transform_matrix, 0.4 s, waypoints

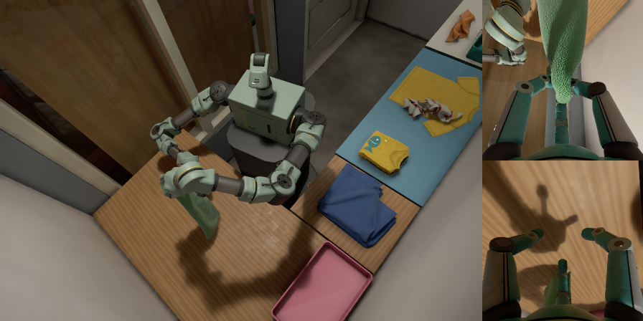R 387 -193 879, 0 -1 -100, -30 95 -1, 68, tips 0 -42 147, 36 21 147, -36 21 147. L 535 -115 1289, 9 -66 -75, 80 49 -34, 5, tips 0 10 147, 12 -8 145, -4 -6 147. Base. Camera 674 439 2204, -32 -35 -88, -50 85 -16
right matrix: -0.955 -0.297 0.001 0.387 -0.297 0.955 -0.006 -0.193 0.001 -0.006 -1.000 0.879; gripper: 0.068; thumb: 0.000 -0.042 0.147; index: 0.036 0.021 0.147; middle: -0.036 0.021 0.147
left matrix: -0.588 0.804 0.088 0.535 0.569 0.489 -0.661 -0.115 -0.574 -0.339 -0.745 1.289; gripper: 0.005; thumb: 0.000 0.010 0.147; index: 0.012 -0.008 0.145; middle: -0.004 -0.006 0.147
base: 0.000 0.000 0.000

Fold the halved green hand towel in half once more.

right matrix: -0.955 -0.297 0.001 0.387 -0.297 0.955 -0.008 -0.193 0.001 -0.008 -1.000 0.879
left matrix: -0.589 0.803 0.089 0.531 0.576 0.494 -0.651 -0.094 -0.567 -0.332 -0.754 1.265; gripper: 0.029; thumb: 0.000 -0.018 0.128; index: -0.017 0.010 0.121; middle: 0.026 0.015 0.116
